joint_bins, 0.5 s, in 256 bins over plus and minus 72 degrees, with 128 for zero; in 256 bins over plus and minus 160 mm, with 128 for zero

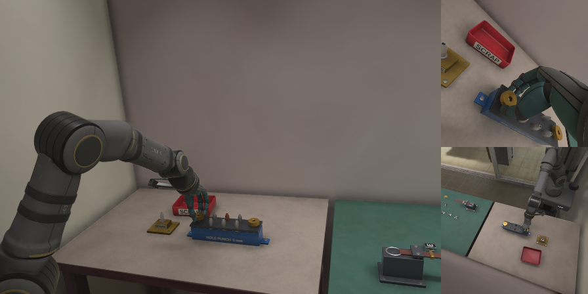R joints 50 22 45 107 -27 22 13, 540 -71 67, -1 0 -100, 100 -6 -1, 26, tips 13 19 104, 20 58 105, 5 57 105. Torso joints 458. Camera -260 -556 534, 86 43 -28, 42 -90 -8

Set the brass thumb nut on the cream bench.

145 187 170 88 125 187 25 20 129 143 123 127 119 125 128 120 125 128
